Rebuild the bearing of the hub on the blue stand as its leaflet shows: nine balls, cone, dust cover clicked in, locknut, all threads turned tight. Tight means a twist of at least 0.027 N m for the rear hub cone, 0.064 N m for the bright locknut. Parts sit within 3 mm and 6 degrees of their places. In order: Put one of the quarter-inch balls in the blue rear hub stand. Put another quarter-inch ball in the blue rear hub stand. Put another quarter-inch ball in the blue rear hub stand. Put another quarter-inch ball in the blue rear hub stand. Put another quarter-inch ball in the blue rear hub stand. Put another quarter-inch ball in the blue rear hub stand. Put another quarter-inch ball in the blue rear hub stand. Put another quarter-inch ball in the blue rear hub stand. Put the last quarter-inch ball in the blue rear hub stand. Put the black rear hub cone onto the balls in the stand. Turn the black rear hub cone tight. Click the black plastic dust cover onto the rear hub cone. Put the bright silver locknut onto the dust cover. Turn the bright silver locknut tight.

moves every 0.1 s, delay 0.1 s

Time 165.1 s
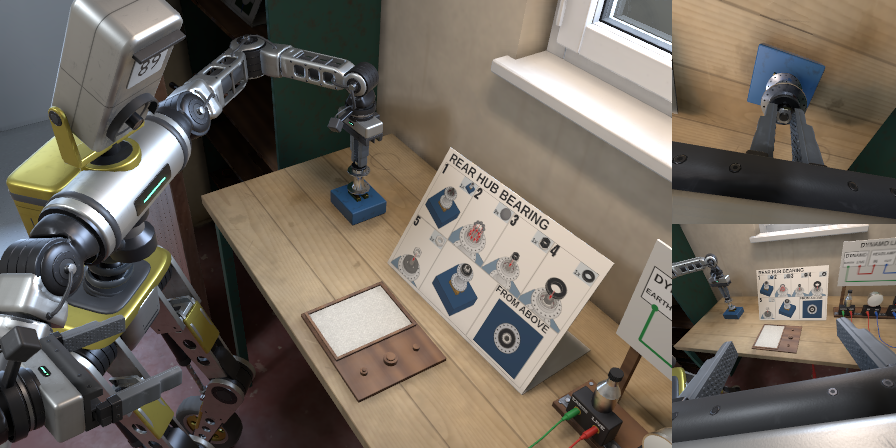C540 R448643369570526567571490430110e383692355 L515718566500600500453500588017e451666599

L500500500500553500500
L500500500500540500500
L500500500500519500500
hold
hold
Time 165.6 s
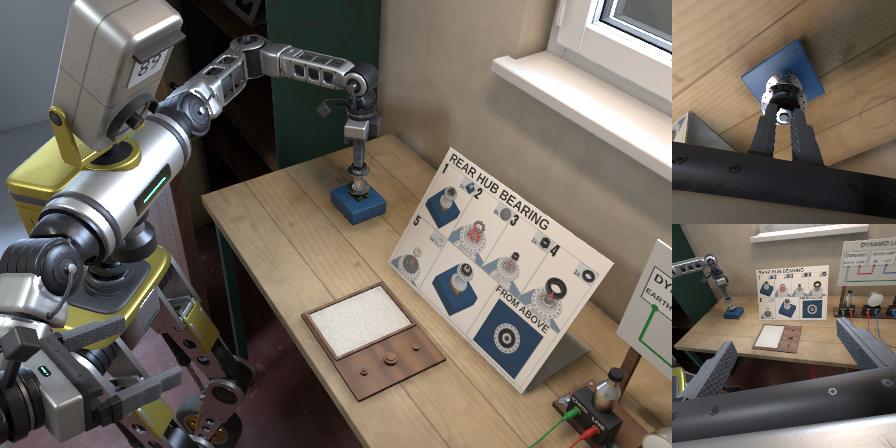C540 R448643369570526567571490430110e383692355 L515718566500600500527500596017e451666599

L500500500500500500510
hold
hold
hold
L500500500500496500500
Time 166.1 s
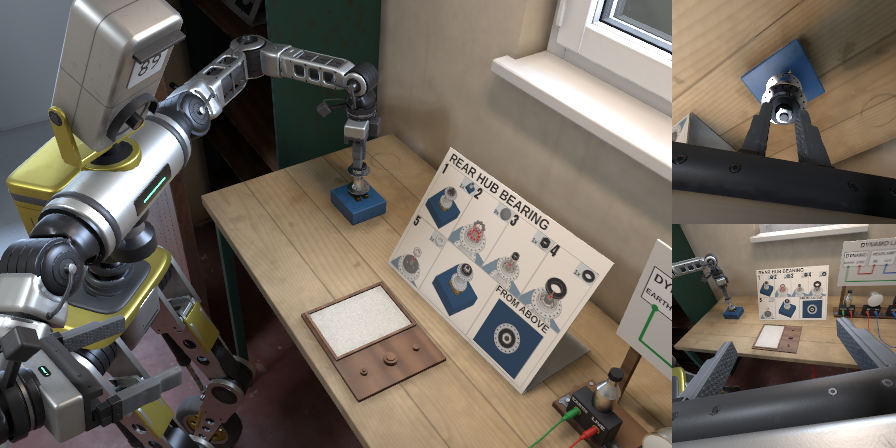C540 R448643369570526567571490430110e383692355 L515718566500600500528500596027e451666599

L500500500500478500500
L500500500500458500500
L500500500500449500500
L500500500500447500500
L500500500500447500500
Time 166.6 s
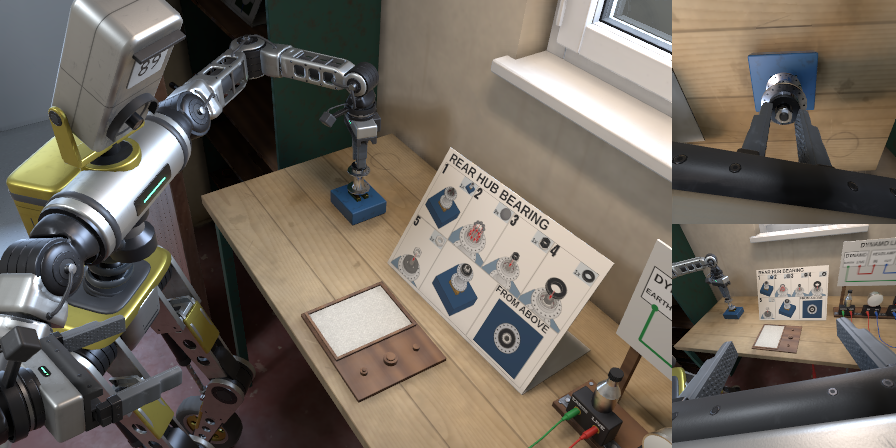C540 R448643369570526567571490430110e383692355 L515718566500600500466500594027e451666599

L500500500500447500500
L500500500500447500500
L500500500500447500500
L500500500500447500500
L500500500500447500500
